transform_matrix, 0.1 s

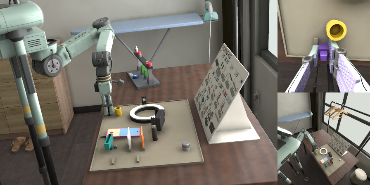R 407 -245 811, 0 0 -100, -45 -89 0, 19. Base. Camera -131 -1684 1497, 41 83 -38, 87 -48 -11
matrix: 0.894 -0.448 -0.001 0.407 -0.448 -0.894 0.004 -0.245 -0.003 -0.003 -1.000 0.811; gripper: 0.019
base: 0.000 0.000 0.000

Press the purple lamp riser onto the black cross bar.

matrix: 0.894 -0.448 -0.001 0.408 -0.448 -0.894 0.004 -0.244 -0.003 -0.003 -1.000 0.829; gripper: 0.010
